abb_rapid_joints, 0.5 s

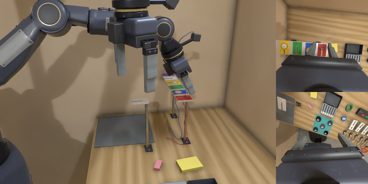R joints -37 16 -16 85 -15 88 23, 423 -142 1173, 0 0 -100, 0 -100 0, 110. L joints -21 60 -2 46 -17 56 -2, 707 -4 1035, 40 -18 -90, -42 -91 0, 39. Torso joints 534. Base. Camera 210 -537 1331, 45 80 -39, 86 -50 -4
T_ROB_R: MoveAbsJ [-36.6,15.5,-15.7,84.9,-14.5,87.6,22.8], vmax, fine, tool0;
T_ROB_R: g_MoveTo 110.0;
T_ROB_L: MoveAbsJ [-21.2,59.9,-2.0,45.6,-16.7,56.2,-1.6], vmax, fine, tool0;
T_ROB_L: g_MoveTo 39.3;
Set_torso [534.0];
Set_base [0.0,0.0,0.0];

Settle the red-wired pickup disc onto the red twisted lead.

T_ROB_R: MoveAbsJ [-36.6,15.6,-15.7,84.9,-14.5,87.6,22.7], vmax, fine, tool0;
T_ROB_L: MoveAbsJ [-21.3,56.0,-2.5,53.5,-17.1,52.1,-0.6], vmax, fine, tool0;
T_ROB_L: g_MoveTo 33.3;
Set_base [-0.1,0.3,0.0];
